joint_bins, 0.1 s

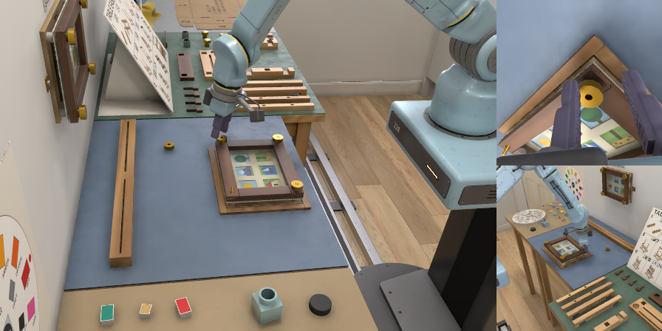R joints -1 51 -15 104 40 25 -22, 603 -80 65, 19 4 -98, -55 -82 -14, 34. Torso joints 584. Base. Camera 718 886 640, -16 -81 -56, -99 16 6

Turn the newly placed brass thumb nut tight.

129 129 128 127 128 128 127 120 128 128 128 128
